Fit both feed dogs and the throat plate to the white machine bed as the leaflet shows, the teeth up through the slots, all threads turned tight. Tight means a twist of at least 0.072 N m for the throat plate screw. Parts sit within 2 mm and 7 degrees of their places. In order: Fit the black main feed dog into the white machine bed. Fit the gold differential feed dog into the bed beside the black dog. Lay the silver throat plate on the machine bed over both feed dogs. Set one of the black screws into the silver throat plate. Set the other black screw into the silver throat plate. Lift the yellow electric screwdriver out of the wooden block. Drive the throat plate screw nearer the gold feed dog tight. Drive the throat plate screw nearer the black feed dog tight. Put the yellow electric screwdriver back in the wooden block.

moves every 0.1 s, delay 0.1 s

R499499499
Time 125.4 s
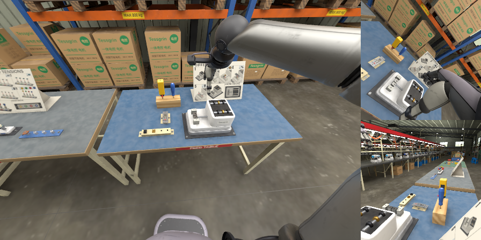C547 R526559357500600500505500600081t513490603i518589604m503590605r489590602e569518272

B501503500
B505511498
B510522497
B516533495
R494501503 B520542494
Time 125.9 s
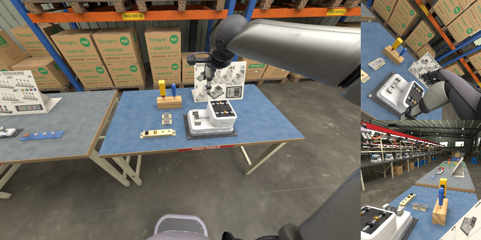C547 R525558357500600500505500600081t513490603i518589604m503590605r489590602e569518272

B523549493
B526555492
B528559492
B529561492
B528560492
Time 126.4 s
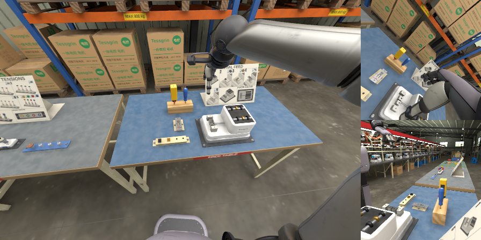C547 R525559357500600500505500600081t513490603i518589604m503590605r489590602e571518270

B527558491
B525553492
B522546493
B518537495
B513528496
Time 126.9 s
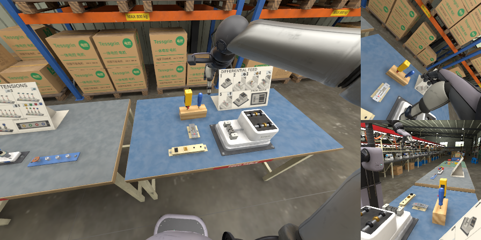C547 R526559357500600500505500600081t513490603i518589604m503590605r489590602e572518270

B508518498
hold
hold
hold
hold
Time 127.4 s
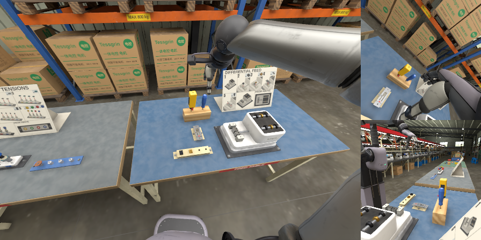C547 R526559356500600500505500600081t513490603i518589604m503590605r489590602e569518271

hold
hold
hold
hold
hold
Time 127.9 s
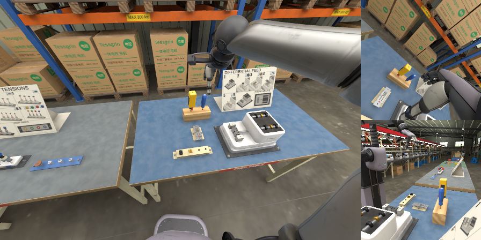C547 R526559357500600500505500600081t513490603i518589604m503590605r489590602e569518272

Rr500498500
Ri501500500m501500500r500479500
Ri502500500r501453487
Rm502500500r502449465
Rr502466454
Rr501489468
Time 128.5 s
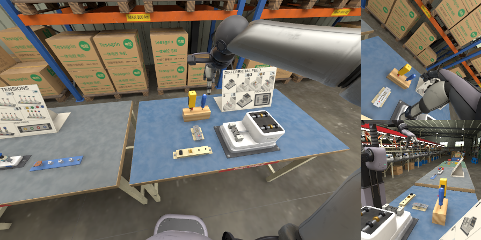C547 R526559357500600500505500600081t513490603i519589604m504590605r490546590e569518272

Rr501498485
Rr500500495
R498501499500501500500t500505501i500492501m500495500
R496508497500504500500t500512501i500485501m500488500
R494518494500508500500m500488500
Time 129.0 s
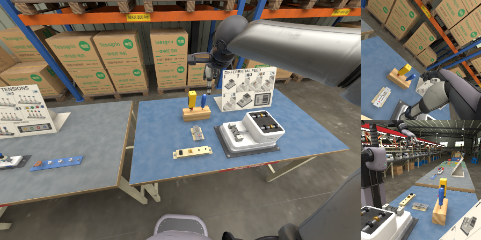C547 R526559357500600500505500600081t513490603i520587605m505589605r492534556e569518272

R490532491500514500500t500513500i500489500m500488500
R487542488500519500500t500512500i500489500m500488500
R485550486500523500500t500513500i500488500m500488500e473491504
R484553485500524499500t500513500i500488500m500488500e468493507
R484554485500525499500t500511500i500495500m500488500e464495511
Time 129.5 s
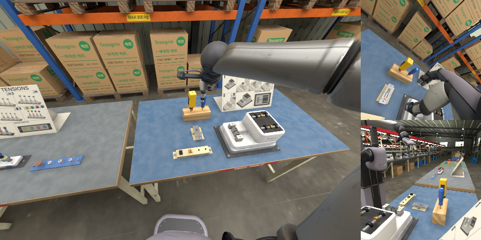C547 R522569354500600500521500598050t513507604i520568606m505571605r491534555e563515271

R484555485500525500500t500505500i500495500m500495500e461498514
R484555485500525500500t500503500m500495500e458501517
R484555485500525500500t500499500i500499500m500499500e457506519
R484555484500525500500t501511498i500494499m500493498r500500499e456511521
R484554484501525500500t500502500i500499500m500499500r500499500e457516522
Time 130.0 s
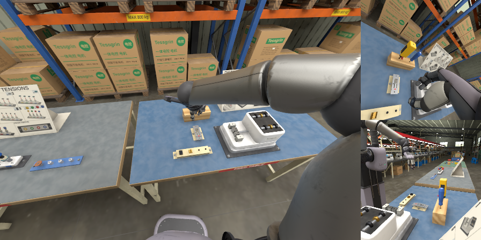C547 R516594347500600500556500583027t513519605i520558605m505559605r491534555e547515277

R484554484501525500500t501511497i500494498m500494498r500500499
R485554485500525500500t499497501i500502500m500502501r500500501
R485554485500525500500
R484555485500525500500e464533524
R484555484500524500500e469538524
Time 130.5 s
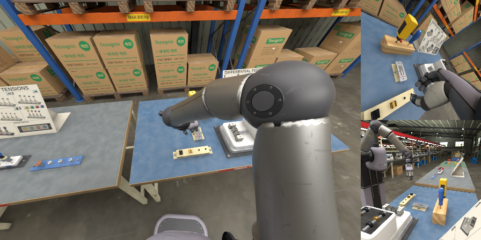C547 R510616341500600500581500558020t513524604i520556605m505556605r491534555e530523286

R484554484500524500500t500499500e479543527
R485551485500523500500e486546527
R487547487500521500500e493546525
R489538489500517500500e494539519
R492529491500513500500e494529512
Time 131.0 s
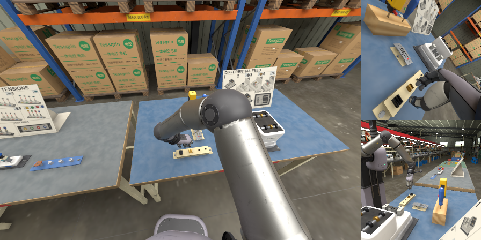C547 R504638335500600500596500528024t512521605i520557605m505557605r491534556e521540297

R494518494500508500500e495518506
R497510496501505500500
R498504498
hold
hold
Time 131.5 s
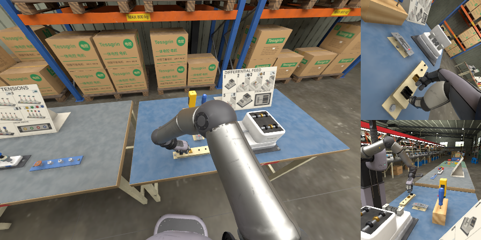C547 R502646333500600500599500516024t512521605i520557605m505557605r491534556e519547300

hold
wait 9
R499504502
R499509505499500500500e503513506
R498513505e505517508
R499512505e506517508
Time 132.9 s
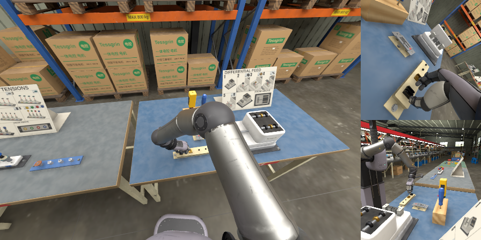C547 R501647334500600500599500516024t512521605i520557605m505557605r491534556e519549300

R499510502e503513505
R500507500
R500504499
hold
hold
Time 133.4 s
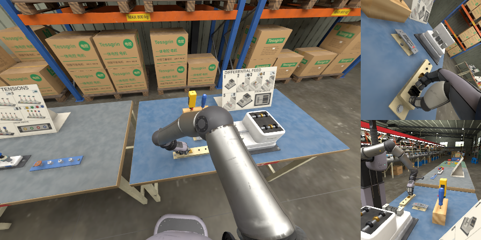C547 R501652335500600499599500516024t512521605i520557605m505557605r491534556e520554302

R500500500
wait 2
Rt500506500i500496500m500495500
hold
Ri500496500m500495500
Rt500500499i500496500m500494500
Ri500496500m500499499
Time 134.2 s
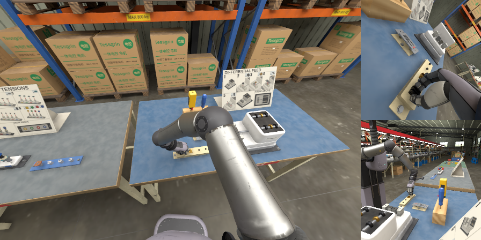C547 R501652335500600499599500516017t512525605i520554605m505553606r491534556e520554302

Ri500495500m500500499
Ri500497500
Rt501505499i500499499m500496499r500500499
Rt501509498i499498498m500494498r500500497
Rt501509498
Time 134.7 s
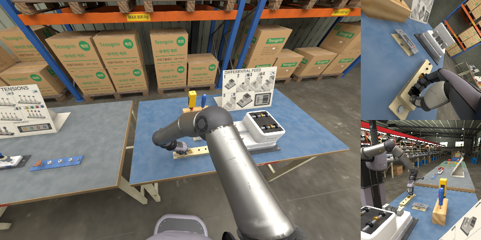C547 R501652335500600499599500516016t512523604i520551606m505552605r491534556e520554302

R499496499i499497499m500496499
R499489499r500500498
R500482499r500500498
R500478500i500496499m499495498r500500498
R505477501
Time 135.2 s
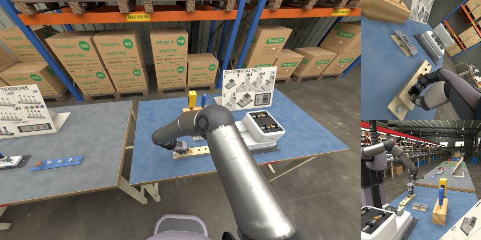C547 R501650335500600499599500516014t513525604i519552605m506551605r491534552e521552302

R513479504r500500498
R527480509e522483499
R543481515e532483500
R555481519r500501498e539483499
R562481522e542483497
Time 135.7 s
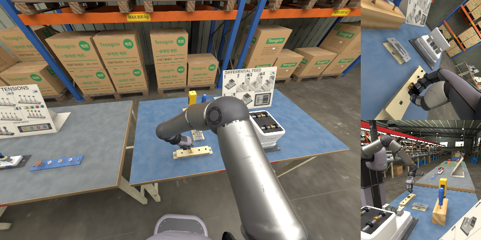C547 R508641338500600500599500516014t513525604i520551605m505551605r491534550e527545301

R565481522e542484495
R566480522e542486494
R565480522t500507498r500501499e541489492
R565480522e539492492
R565481523e537494491
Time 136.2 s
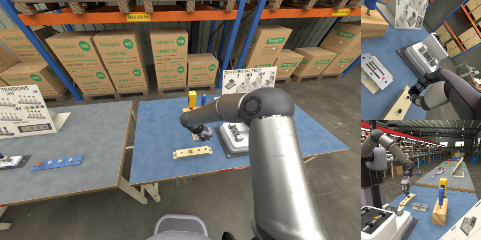C547 R534633347500600499599500516014t513525604i520551605m505551605r491535548e544539299

R566480523e535497491
R566483523e533501492
R565486523e531505493
R561492521e527509496
R554499518e522513499
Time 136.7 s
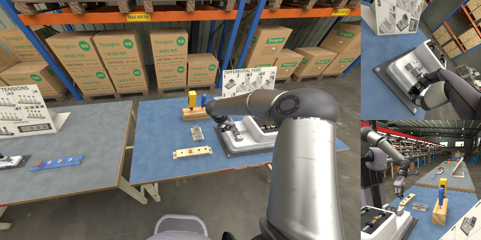C547 R558627356499600499599501516014t513525604i520551605m505550605r491536547e559538296

R543502514e517513501
R531504510
R520502506
R512502503
R506500502
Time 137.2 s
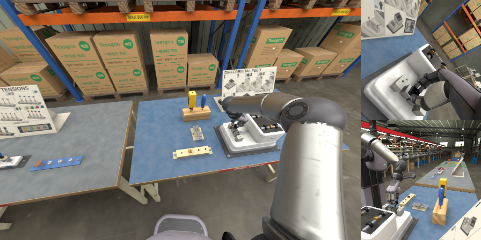C547 R577627363500600499599501516014t513525604i520551605m505550605r491536547e565543296

hold
R500499500
hold
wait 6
R498498499t499507498i499497499m500495498
hold
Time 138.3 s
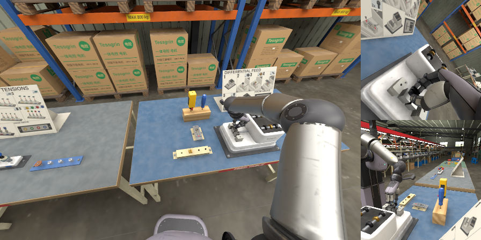C547 R580628364500600499599500516014t513525604i520551605m505550605r491536547e566543296

hold
hold
R499500498
R499501498
R499502498
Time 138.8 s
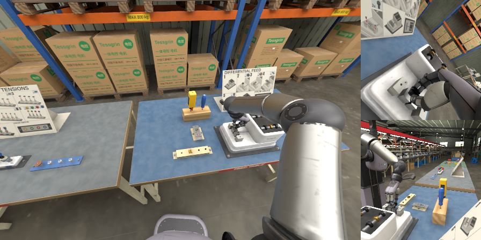C547 R580628363500600499599500516014t512525604i519551605m505550605r491536547e566543296

R499503499
R499504499
hold
hold
hold
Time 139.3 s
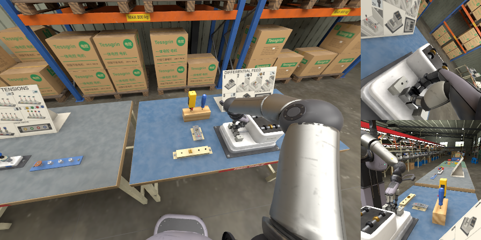C547 R580629363500600499599500516014t512525604i519551605m505550605r491536547e566544296

R498503499
R498505499
R498507500
R499505500
R499503500
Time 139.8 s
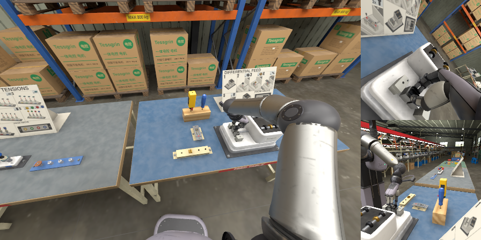C547 R580631363500600499599500515013t512525604i519551605m505550605r491536547e565545297

hold
hold
hold
Rt501505499i500498499m500496498
Rt500502500i500499500m500499500
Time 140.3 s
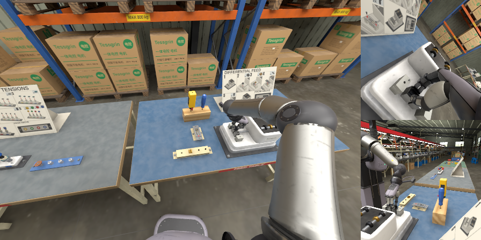C547 R580632363500600499599500515013t512525604i519551605m505550605r491536547e565545297

Rt500499500i500501500m500501500
Rt500498500i500502500m500503500
Rt500497500i500504500m500503500
Ri500503500
Rt500499500i500503500m500504500r500499502
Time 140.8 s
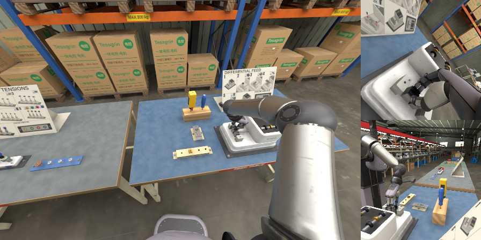C547 R580632363500600499599500516017t512523604i519552605m505552605r491536547e565545297

Ri500502500m500504500r500499504
Rt501500500i500502500r500498505
Rr500499505
R498497499r500499504
R497488498i500501500r500500503
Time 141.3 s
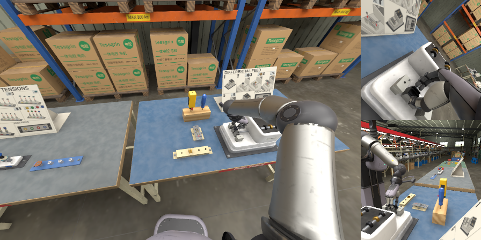C547 R580632363500600499599500516023t512521604i519556605m505557605r491534551e565545297

R493480496
R477479489r500500501e496482492
R458485481e489480494
R443495475e481482497
R437504473e475486501
